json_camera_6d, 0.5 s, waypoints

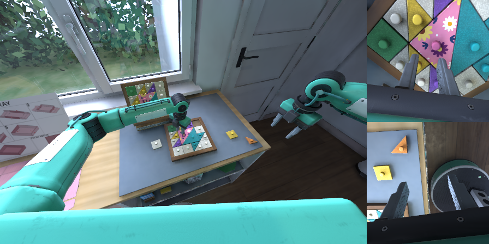R 415 32 515, 0 66 75, 43 67 -60, 60. L -18 50 719, 0 66 76, 79 46 -40, 28. Base. Head -2 49. Camera 1403, 0 -66 -75
{"right": {"position": [0.415, 0.032, 0.515], "rotation": [0.901, -0.327, 0.285, 0.433, 0.674, -0.598], "gripper": 0.060}, "left": {"position": [-0.018, 0.050, 0.719], "rotation": [0.610, -0.600, 0.517, 0.792, 0.458, -0.403], "gripper": 0.028}, "base": [0.000, 0.000, 0.000], "head": [-0.038, 0.849]}

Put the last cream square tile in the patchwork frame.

{"right": {"position": [0.414, 0.031, 0.515], "rotation": [0.901, -0.328, 0.283, 0.433, 0.674, -0.598], "gripper": 0.060}, "left": {"position": [-0.142, 0.098, 0.689], "rotation": [0.574, -0.620, 0.535, 0.819, 0.431, -0.379], "gripper": 0.028}, "base": [0.000, 0.000, 0.000], "head": [-0.040, 0.849]}
